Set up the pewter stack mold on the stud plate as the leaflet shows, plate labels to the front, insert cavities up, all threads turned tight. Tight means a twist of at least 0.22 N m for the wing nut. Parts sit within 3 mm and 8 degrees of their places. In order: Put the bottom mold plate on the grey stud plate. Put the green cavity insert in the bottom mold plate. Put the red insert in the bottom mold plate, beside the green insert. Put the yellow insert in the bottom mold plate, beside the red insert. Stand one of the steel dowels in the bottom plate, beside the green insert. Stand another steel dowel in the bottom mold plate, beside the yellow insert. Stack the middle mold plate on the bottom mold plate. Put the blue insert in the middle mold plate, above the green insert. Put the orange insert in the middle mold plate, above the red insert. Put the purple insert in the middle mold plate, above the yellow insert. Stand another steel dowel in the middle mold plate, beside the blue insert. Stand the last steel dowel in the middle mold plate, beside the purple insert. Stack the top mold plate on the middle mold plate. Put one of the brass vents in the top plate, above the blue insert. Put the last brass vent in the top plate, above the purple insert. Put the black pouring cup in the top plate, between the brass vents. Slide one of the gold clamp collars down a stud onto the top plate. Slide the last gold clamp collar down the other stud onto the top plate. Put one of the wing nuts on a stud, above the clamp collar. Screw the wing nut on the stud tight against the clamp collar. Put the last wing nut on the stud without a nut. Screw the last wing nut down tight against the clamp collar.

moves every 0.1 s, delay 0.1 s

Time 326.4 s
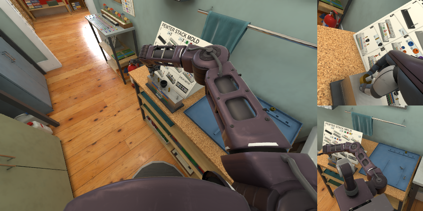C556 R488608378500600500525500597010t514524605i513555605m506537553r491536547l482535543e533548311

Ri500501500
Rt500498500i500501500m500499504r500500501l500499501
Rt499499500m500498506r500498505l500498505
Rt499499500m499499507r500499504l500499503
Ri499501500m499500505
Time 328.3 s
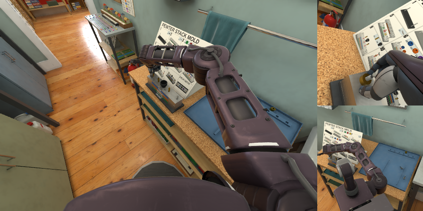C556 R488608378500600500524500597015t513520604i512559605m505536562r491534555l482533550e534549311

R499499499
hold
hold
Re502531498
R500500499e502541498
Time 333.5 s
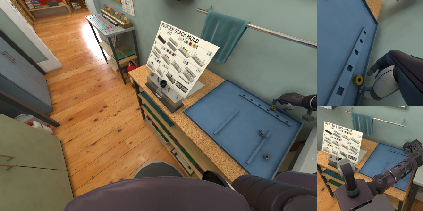C556 R655618325531594514461500592015t512519604i513559605m505536562r491534555l482533550e612555251

R497498500
hold
hold
hold
R498506500500499500500
R498512501500498500500
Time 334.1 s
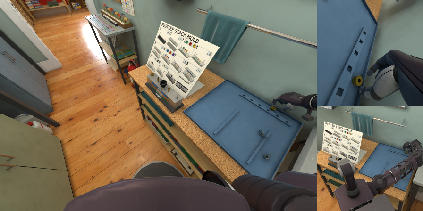C556 R655618325532594514461500592015t512519604i513559605m505536562r491534555l482533550e612555250

R498510501
hold
R498499499
hold
hold
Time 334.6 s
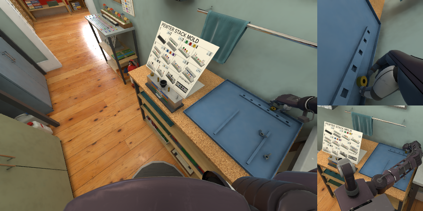C556 R654621325531594514460500591015t512519604i513559605m505536562r491534555l482533550e611556253

R499500500
R499502500
R499504500
R500505500
R501504501e497507506
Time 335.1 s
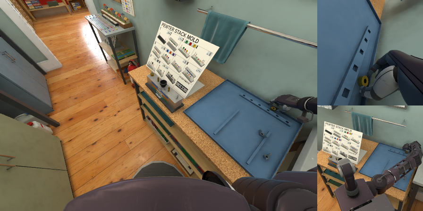C556 R655623325531594514460500591015t512519604i513559605m505536562r491534555l482533550e611556254

R500504501e498508504
R500503500
hold
hold
hold
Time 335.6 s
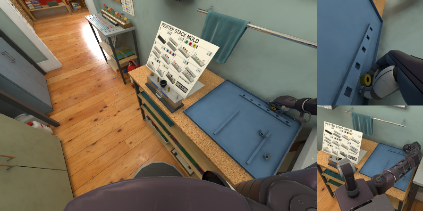C556 R655625326531594514460500591015t512519604i513559605m505536562r491534555l482533550e610558255

Rt500505500i500496500
hold
Rt500505500i500495500
Rt500504500i500495500
Rt500501499i500498499
Rt501506498i501494498m500500498r500500499l500500499
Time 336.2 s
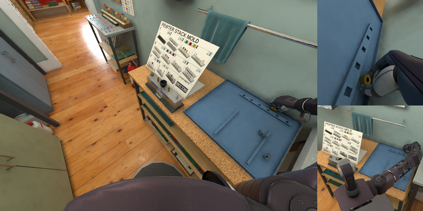C556 R656625326531594514460500592009t512524605i512555606m505536563r491534555l482533550e610558255

Rt501508498i502492498m500500497r500500497l500500498
Rt501509498
R498499499i501494498m500500497l501500498
Rt501503499i500497499m500500497r500500498l501500498
Ri500497499r500500498
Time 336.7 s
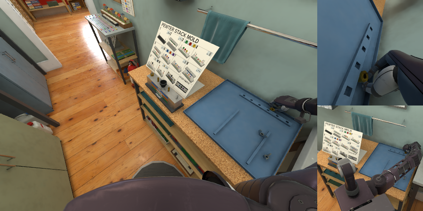C556 R655625326531594514460500592000t513530603i514549604m505537559r492533552l482533547e610558255

Ri500498500m500500497r500500498l500500498
Rr500501498
R498497499t501505499i501495499m500500498l500500498
R495490500t501503500i500497499m500501498r500501498l500501498
R490481500l500501499
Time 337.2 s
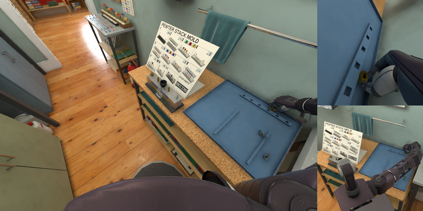C556 R655624326531594514460500592000t512531603i514548604m505537555r492534549l482533545e610558255

R476477500r500501499
R463477500t501503500i500498500
R452479501500499500500m500500501
R448482502t501503499i501497499
R447485502t499497501i499504501m500499502r500500501l500500501
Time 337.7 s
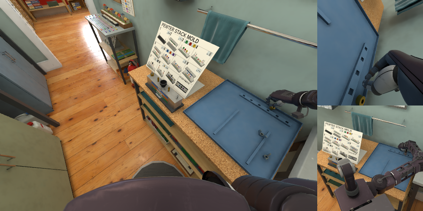C556 R640614326531594514459500591000t513534603i514546604m505538554r492535548l482534544e613555242

R464490502t500500502i500501502m500499508r500499507l500498506
hold
Rt500503501i500497501
R500500500500500500500t500501500i500497500
R506500499500499499500t500486499i499512499
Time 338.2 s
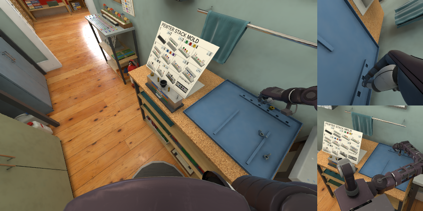C556 R628611327531594514459500591000t513534605i514546606m505536562r492534555l482532550e613555237

R515502499501497499500i499513499
R528506499501495498500
R540510498501494497500t500495500
R544511497501493497500
R542509498502494497500
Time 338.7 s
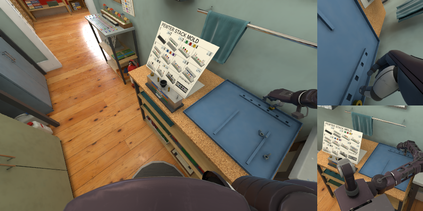C556 R642614326533593518453500588015t513520604i513559605m506537562r492534555l482532550e613555240

R531507499502495497500
R518508500501497497500
R508506500
hold
hold
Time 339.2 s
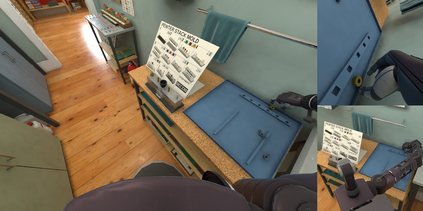C556 R654618326535591521447500585015t513519604i513559605m506537562r492534555l482532550e611556251

hold
R497505500
R497511500
R498514501
R500512502
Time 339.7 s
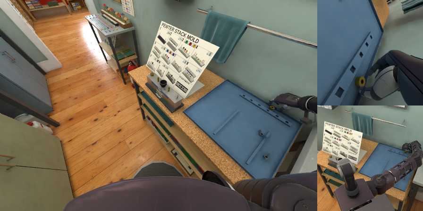C556 R653621326535591521447500585015t513519604i513559605m506537562r492534555l482532550e611557252

R500509502
R501506501
R500503500500499500500
hold
hold
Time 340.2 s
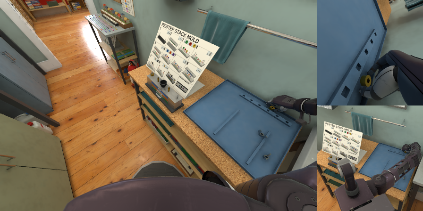C556 R654625327534591522447500585015t513520604i513559605m506537562r492534555l482532550e610559256

hold
Rt500505500i500496500
R499498500e499504498
Rt500505500i500495500
R499499499t500504500i500495500
Rt500502500i500500499
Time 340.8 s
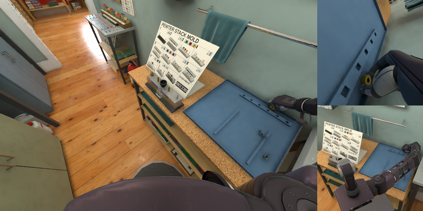C556 R654625327534591522447500585009t513524605i513555605m506537562r492534555l482532550e610560255

Rt501504499i501496499
Rt501508497i501491497m500500497r500500498l501501498
R497494499i501491498
R493485499t500508498i501491498r500500498
R484478500m500500497r500500498l500500498
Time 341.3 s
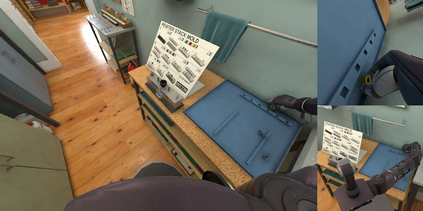C556 R654623327534591521447500585007t513525604i513554605m506537560r492534553l482533548e610560254

R470476500500499500500r500500498
R457479501500498500500t501509498m500500497r500500498l500500498
R450482501500498500500
R446484502500497501500m500500497r500500498l501501498
R445485501500497501500
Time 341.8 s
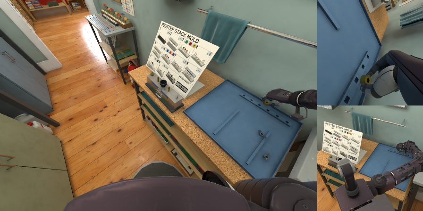C556 R635613328534591522445500583007t513525604i513554605m506537556r492534551l482533546e613555241

R445486501
R445487501500498500500m500501498r500501498l500500499
R445488502500497500500
R445489502500497501500
R445489502500497501500
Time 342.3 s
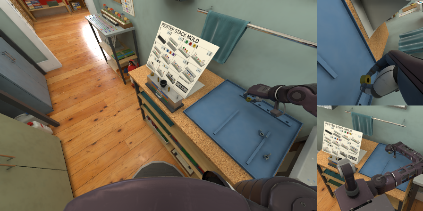C556 R608606329533591524441500581008t513525604i513554605m506538553r492535548l482534544e613554235

R444489501r499501499l500501499
R444490501500498500500
R444491502500497500500
R444492502
R445492502499498501500
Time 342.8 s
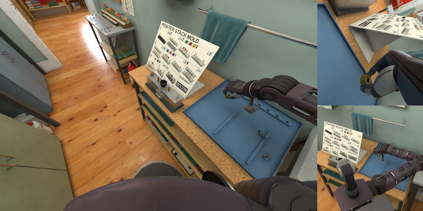C556 R579601330532591526437500578008t513525604i513554605m506538553r491536547l482535543e613554242

R445492501499497501500e494498534
R444493501500497500500e491496539
R444494502500497500500e487497542
R444494502500497500500e483499545
R444494501500497500500e478498546
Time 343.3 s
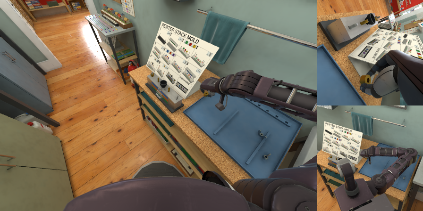C556 R551598331531591527434500575008t513525604i513554605m506538553r491536547l482535543e609553261

R445496501500498500500e475497546
R447498501500498500500
R454501501500498500500
R464504500501498500500
R476507500
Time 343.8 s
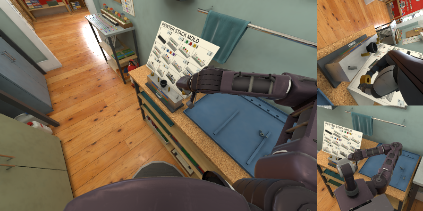C556 R525597331530591528431500573008t513525604i513554605m506538553r491536547l482535543e595552284

R486506499500499501500
R494503499
hold
hold
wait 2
R500500499
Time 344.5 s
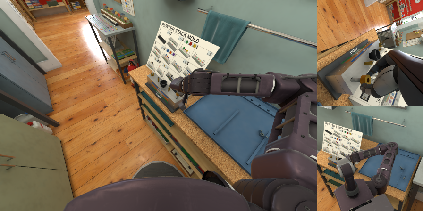C556 R521599332529592528430500572008t513525604i513554605m506538553r491536547l482535543e590554289

hold
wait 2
R499500500500500499500
R498500500e498495502
R497501499e499493502
R498503499e499493500
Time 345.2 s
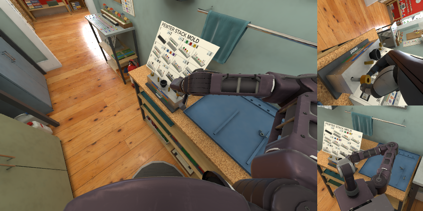C556 R521599332529591528430500572008t513525604i513554605m506538553r491536547l482535543e590554290

R499504499e500497500
R499504500
R499505499
R499506499
R499505499
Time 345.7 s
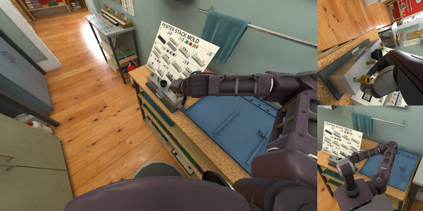C556 R520602332529591528430500572008t513525604i513554605m506538553r491536547l482535543e590553290

R499505500
R499505500
R499505499
R499505499
R499506499t499508498
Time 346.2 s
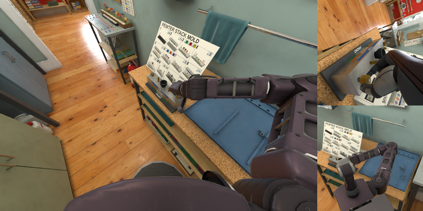C556 R520605332529591528430500572008t513525604i513554605m506538553r491536547l482535543e590554290

R499505500
R499505499
R499504499
hold
hold
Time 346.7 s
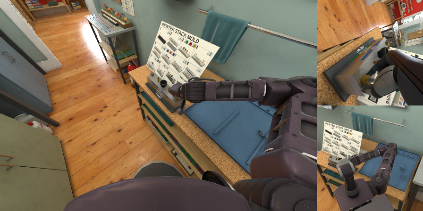C556 R520607332529591528430500572008t512525604i513554605m506538553r491536547l482535543e590556290

R499500500t502508498
hold
hold
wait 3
Rt501504499i501496499
Rt499500500i500499500
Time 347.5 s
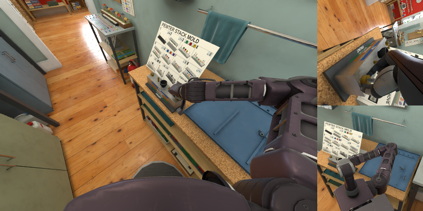C556 R520607332529591528430500572009t512524605i513554605m506538553r491536547l482535543e590556290

R499499500t500498500i500502500
Rt500496500i500504500
Rt500496500i500504500
Rm500500501r500500501l500500501
R499500499m500499505l500500502
Rr500498505l500499502
Rm500500505r500499503l501498505
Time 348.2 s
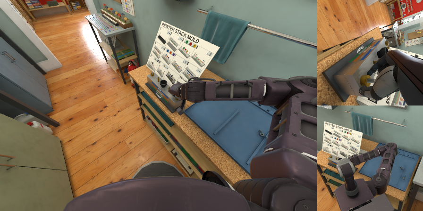C556 R520607332529591528430500572015t512520605i513558605m506537554r491536548l482535544e590556290

Rt501500500m500500505l500499503
Rm500500502r500500502l500500502
Rm499500502l500500501
hold
R499498499m500500501r500500502l500500501
R500489499
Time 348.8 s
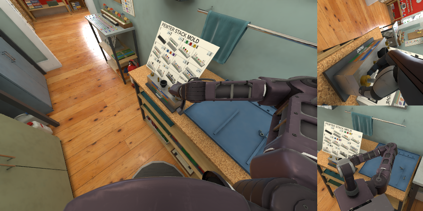C556 R520607332529591528430500572015t513520605i513559605m505537561r491534553l482533548e590556290

R502480500501501500500
R509476502501504501500m500500501r500500501l501500501
R518476504501507503500t500501500
R530485505501511505500
R539494507502515507500
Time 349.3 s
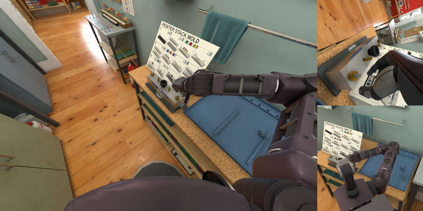C556 R524598333529592528434498575015t513520605i513559605m506537562r491534555l482533549e593552287

R543500506502517508500
R543501505502517508500
R542502503502517507500
R542503501501518507500
R542504498501518506500
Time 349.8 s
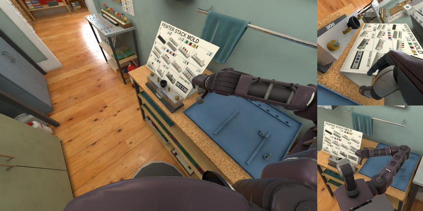C556 R545598335523594523459488590014t513521605i513559605m505537562r491534555l482533550e604554271

R541504496501518506500
R539504494501518506500
R538505493501518506500
R538505491500518506500
R537506489500519506500
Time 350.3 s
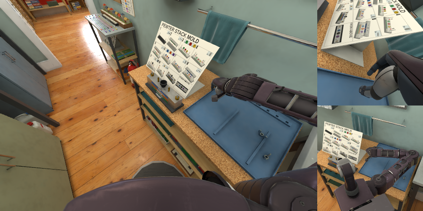C556 R567600333519597518492483598014t513521605i513559605m505537562r491534555l482533550e610555256

R536506486500519506500
R535507484500518506500
R534507482500518505500
R533508481499519505500
R531508479499519505500
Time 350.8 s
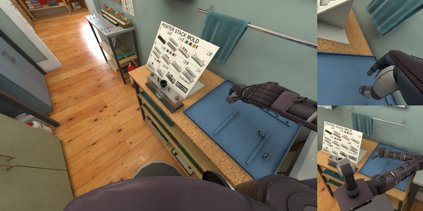C556 R585604326513598513526484595014t513521605i513559605m505537562r491534555l482533550e613554242

R531509477499519504500
R530509474498518504500
R529510472498518504500
R529510470498519504500
R528511468498519504500
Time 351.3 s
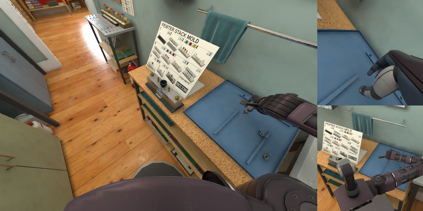C556 R602608313507599507557490582014t513521605i513559605m505537562r491534555l482533550e613552230

R527511466498519504500
R525511465497518503500
R522511467497516503500e496508475
R518510471498514503500e495510477
R513507478498511502500e496506485
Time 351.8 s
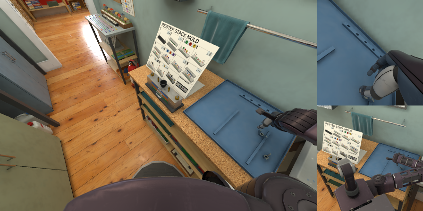C556 R615614295502600502580497559014t513521605i513559605m505537562r491534555l482533550e611550217

R509505485498507501500
R504502492499504500500
hold
hold
hold
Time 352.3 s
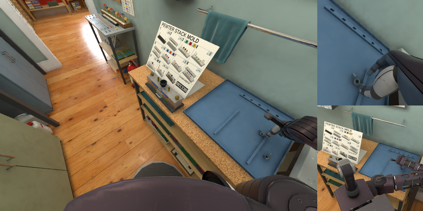C556 R620616288500600500587500549014t513521605i513559605m505537562r491534555l482533550e610551212

R499500501
R499500501
R499500502
R499500502
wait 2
R498506502500499500500t500502500i500498500
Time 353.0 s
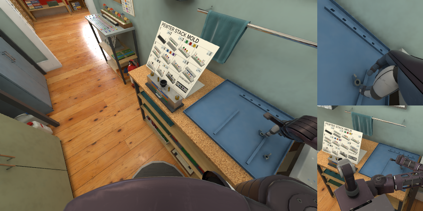C556 R620617289500600500587500550014t513521605i513559605m505537562r491534555l482533550e610551213

R497512504t500501500
R498515504i500499500
R498515502
R499512501
R499509500
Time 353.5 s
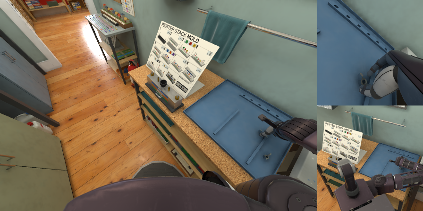C556 R619622290500600500586500550013t513522605i513557606m505537562r491534555l482533550e611552216

R499505500
hold
hold
Rt500505500i500495500
hold
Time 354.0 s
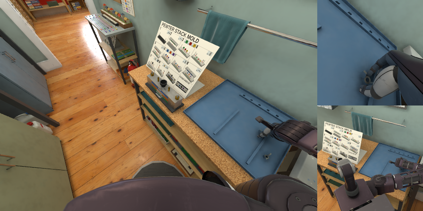C556 R619625290500600500586500550013t513522605i513558605m505537562r491534555l482533550e611552217

Ri500494500
Rt500505500i501494500
Rt500505500i501493500
Rt500501499i501495499
Rt500505498i501493497
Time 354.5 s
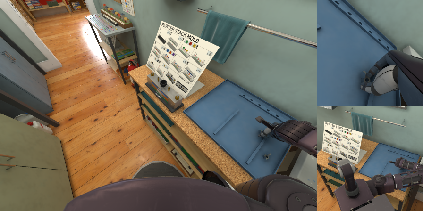C556 R619624290500600500586500550004t513527605i513552607m505537562r491534555l482533550e611552217

Rt501510497i502489496m500500498r500500498l500500498
Rt501514496i502488496m500500497
Rt501513496r500500498
Rm500500497r500500498l501500498
Rr500500498
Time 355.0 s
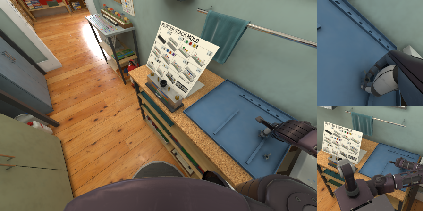C556 R619625290500600500586500550003t513528604i514551606m505537559r491534553l482533548e611552217

Ri502488496m500500497r500500498l500500498
hold
R499498501m500500497r500500498l500500498
R499494501
R499490500
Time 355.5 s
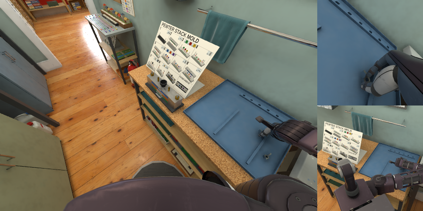C556 R619624290500600500586500550003t513528604i514551606m506537555r492534550l482533545e611552217

R499487500m500501498r500501498l500501499
R499489500
R499494500
hold
hold
